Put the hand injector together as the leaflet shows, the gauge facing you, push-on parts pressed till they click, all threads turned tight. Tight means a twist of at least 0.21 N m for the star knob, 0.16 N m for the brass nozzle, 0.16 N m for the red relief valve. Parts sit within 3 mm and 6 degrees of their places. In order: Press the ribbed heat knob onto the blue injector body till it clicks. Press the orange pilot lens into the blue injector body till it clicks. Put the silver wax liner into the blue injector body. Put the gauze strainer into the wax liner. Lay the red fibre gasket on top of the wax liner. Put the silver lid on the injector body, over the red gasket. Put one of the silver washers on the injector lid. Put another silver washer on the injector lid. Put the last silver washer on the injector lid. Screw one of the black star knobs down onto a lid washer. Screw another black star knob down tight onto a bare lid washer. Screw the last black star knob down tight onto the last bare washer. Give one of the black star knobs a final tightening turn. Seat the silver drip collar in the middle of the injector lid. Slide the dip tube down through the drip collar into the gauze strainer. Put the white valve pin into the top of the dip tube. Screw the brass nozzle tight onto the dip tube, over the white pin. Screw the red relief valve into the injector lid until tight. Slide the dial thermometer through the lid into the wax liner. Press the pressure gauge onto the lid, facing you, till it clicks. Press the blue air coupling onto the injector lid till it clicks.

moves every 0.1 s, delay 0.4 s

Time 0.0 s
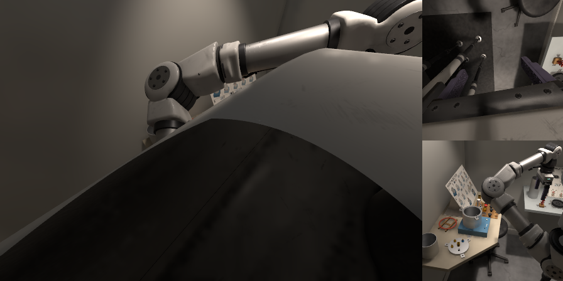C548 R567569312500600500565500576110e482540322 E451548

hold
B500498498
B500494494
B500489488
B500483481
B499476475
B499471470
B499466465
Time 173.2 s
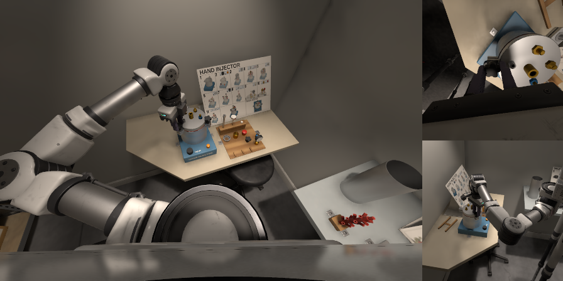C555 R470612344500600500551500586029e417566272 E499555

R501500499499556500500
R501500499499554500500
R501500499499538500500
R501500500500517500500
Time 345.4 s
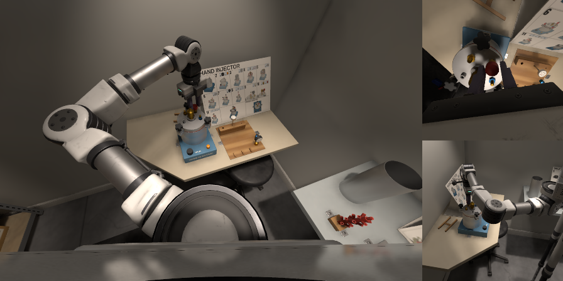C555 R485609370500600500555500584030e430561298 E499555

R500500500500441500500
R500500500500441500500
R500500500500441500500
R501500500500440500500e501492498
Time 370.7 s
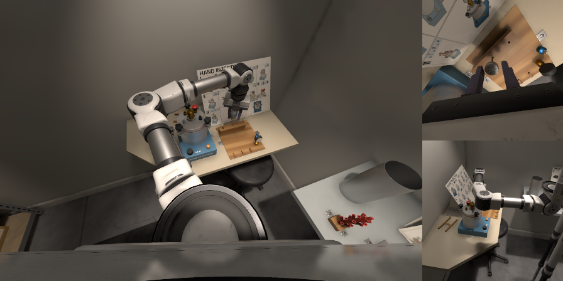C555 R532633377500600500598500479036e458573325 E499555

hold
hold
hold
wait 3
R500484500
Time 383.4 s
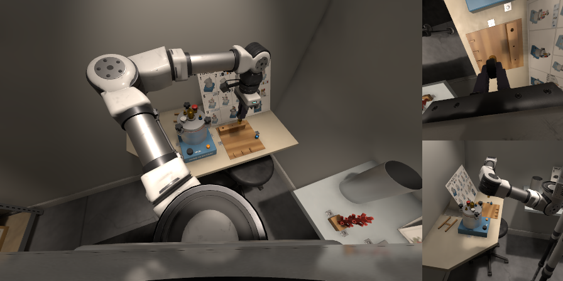C555 R527605358500600500468500595015e451544314 E499555

R451475508
R451476508
R451476508
R451480508
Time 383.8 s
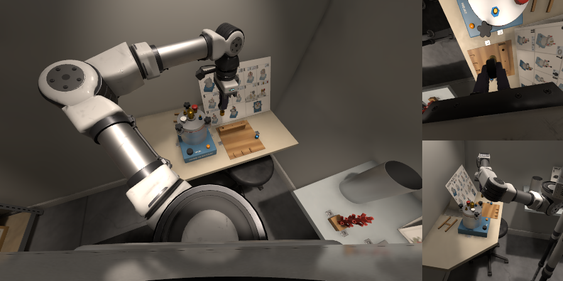C555 R507595361501600501467500595015e440542303 E499555

R453487507499499501500
R460497506
R468505505500499500500
R477515504
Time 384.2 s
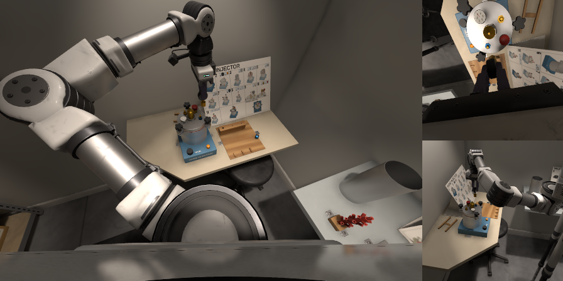C555 R490586364501600500467500595015e434541294 E499555

R483523503
R490528502
R495526501
R499517500
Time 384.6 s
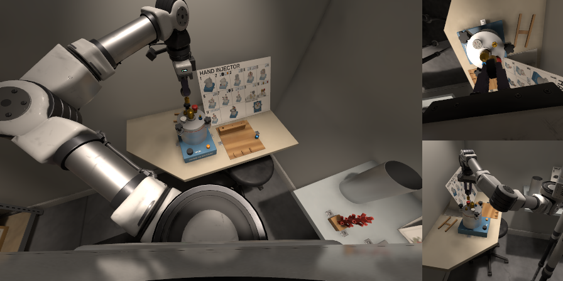C555 R475589366500600500466500594015e430544289 E499555

hold
hold
hold
R500501500
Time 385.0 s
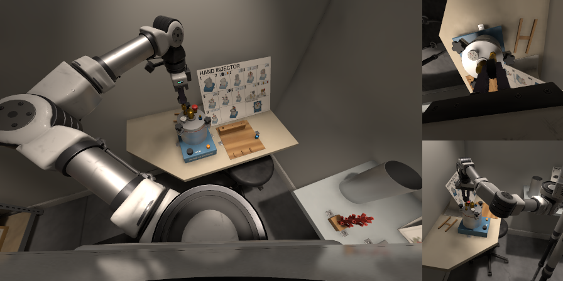C555 R473598366500600500466500594015e428548289 E499555

R499503500501500500500
R499505500
R500505500
R501506500
R500506500
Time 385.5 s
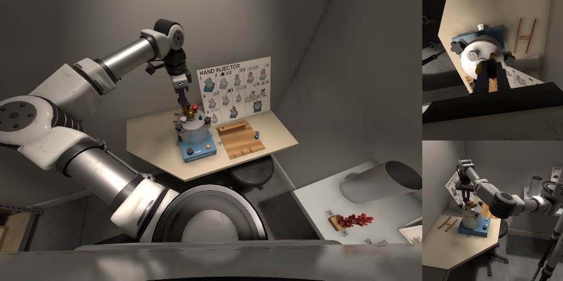C555 R473598366500600500466500594015e428549288 E499555

R500506500
R500505500
R500506500
R500506500
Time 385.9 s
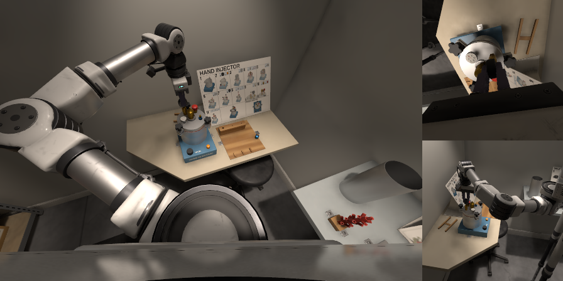C555 R473601366500600501466499594015e427550288 E499555

R500507500
R500509500
R500512500
R500513500
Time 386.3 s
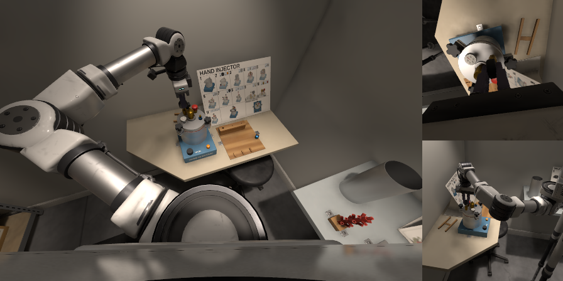C555 R473602366500600501466499594015e427551289 E499555

R500501501
hold
hold
hold
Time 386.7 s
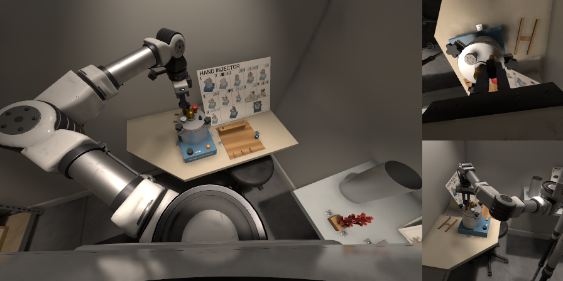C555 R473603367500600501466499594015e427551289 E499555

hold
hold
R500501500501500500516
hold
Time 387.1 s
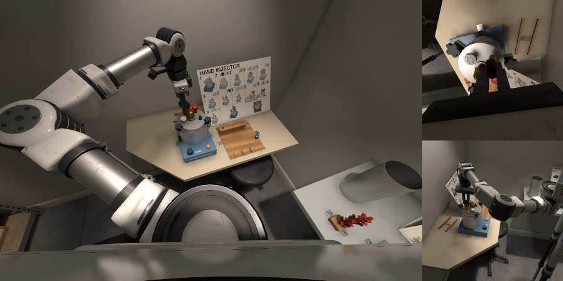C555 R473602366500600500466500594015e427551289 E499555

hold
hold
R499499500
R500490500
R500477500
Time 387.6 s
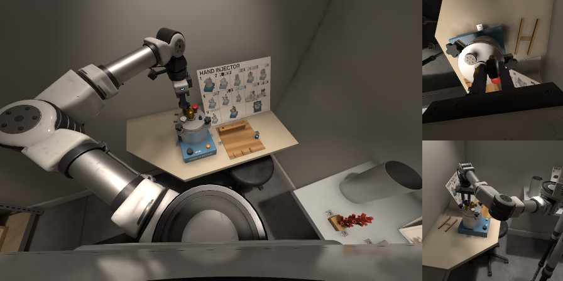C555 R473603366500600501466499594031e427551289 E499555

R503472500
R507477499500501500500
R515488500
R524497499499502500500
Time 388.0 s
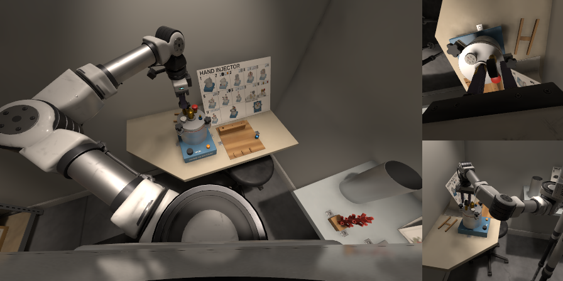C555 R473599366500600501466499594031e427549288 E499555

R536508499500503500500
R544516499500503500500
R548523498500504500500
R550527498500504500500
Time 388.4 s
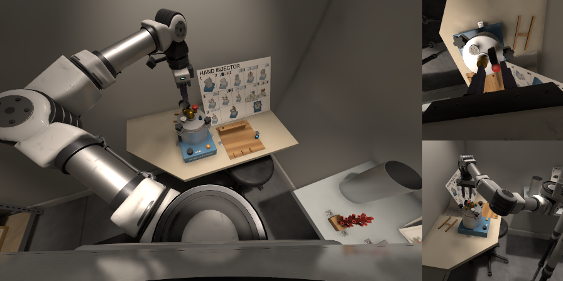C555 R481593366500600501468499595031e430546291 E499555

R550529498500504500500
R550529499500504500500
R550529499500504500500
R550529498500503499500
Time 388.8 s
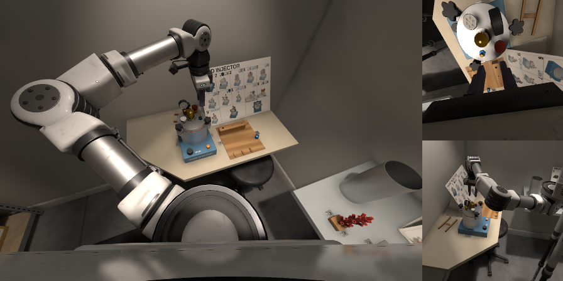C555 R497601366500600501473499596031e435547300 E499555

R550528498500503499500
R549528498500504500500
R550529498500504500500
R550529498500504499500
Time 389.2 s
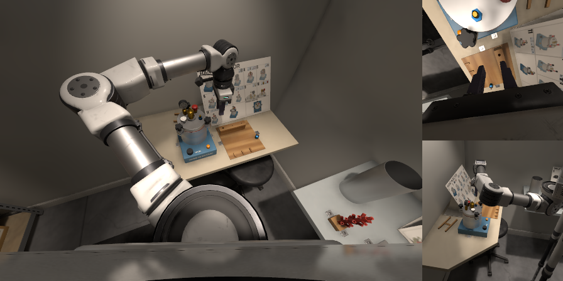C555 R520614365500600500478500598031e445551312 E499555

R550529499501504499500
R550529499501504500500
R548529498500503500500
R545528498500503499500
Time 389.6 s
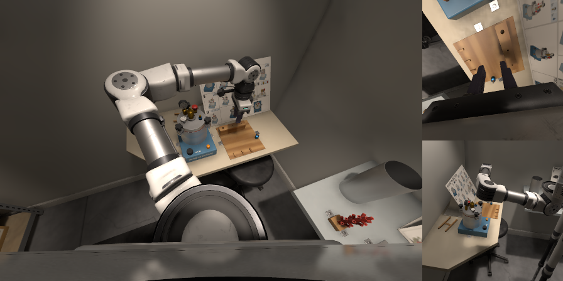C555 R538624365500600500483500599031e458557324 E499555

R537526499500503499500
R528522499
R517514500501501500500
R507507500
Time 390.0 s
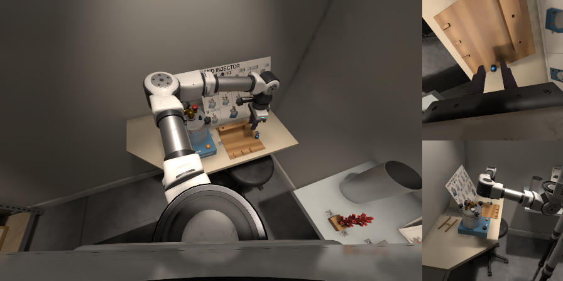C555 R557636364500600500488500599031e474563332 E499555

hold
hold
hold
R500508500499500499500
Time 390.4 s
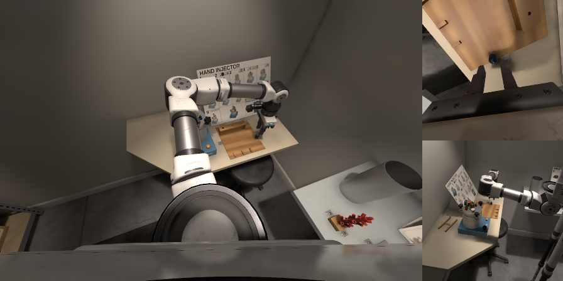C555 R566643364500600501490499599031e482567335 E499555

R500517500
R499523500499500500500
R500522500
R500519500
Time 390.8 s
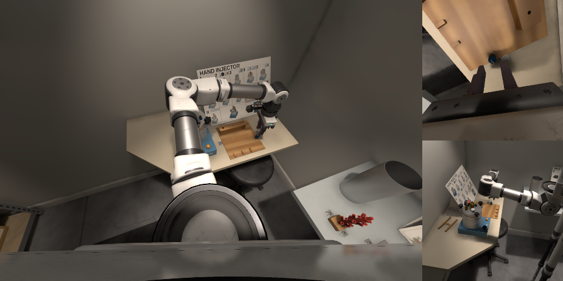C555 R565644364500600501490499599031e482567335 E499555

R500515500
R500510500
hold
hold
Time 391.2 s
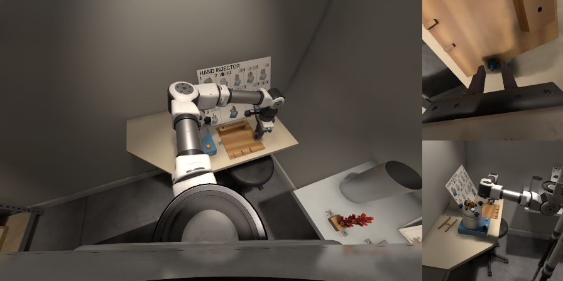C555 R565652364500600500490500599031e482572336 E499555

hold
R500499500500500500469
hold
R500500500
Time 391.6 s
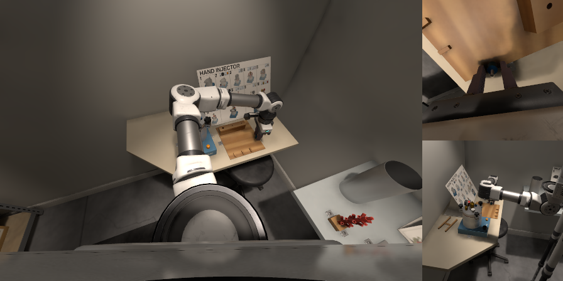C555 R565655364500600500490500599031e483573336 E499555

hold
hold
hold
hold
hold
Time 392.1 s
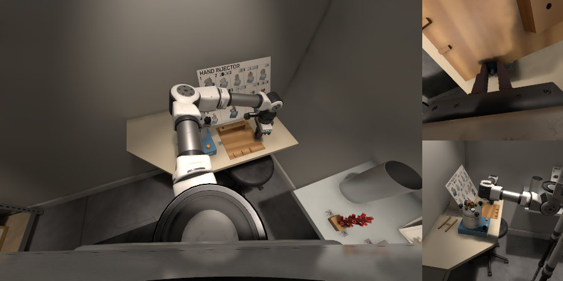C555 R565655364500600500490500599019e483573336 E499555

R497486500
R492472500
R481461499
R470460498
R460460498
R455462497e459482481
R452465497
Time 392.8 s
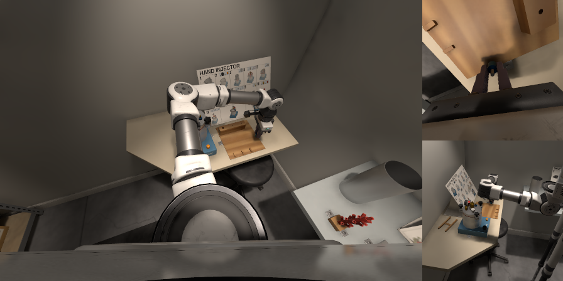C555 R563648364500600500490500599019e479568334 E499555

R451466497
R451467497
R450467497
R450467498
